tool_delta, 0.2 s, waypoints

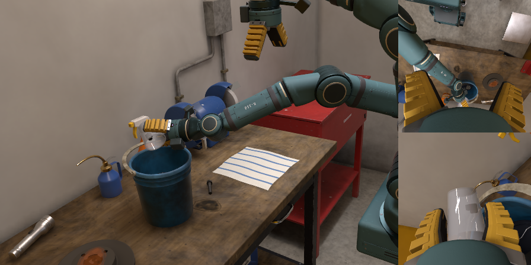R -193 485 1087, -95 13 28, 26 83 50, 60. L 131 222 890, 0 100 0, -62 0 -79, 87. Camera 758, -4 41 91, 99 11 0

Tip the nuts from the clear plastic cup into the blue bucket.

R497498499501501491486 L500500500500500500501
